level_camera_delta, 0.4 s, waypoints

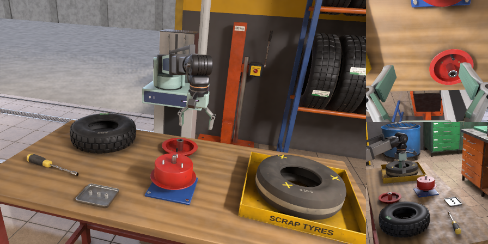R 70 417 949, 0 100 0, -97 0 23, 96. Base. Camera 586, 2 39 92, 100 -5 0

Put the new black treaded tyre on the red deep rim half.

R353500579500500501500
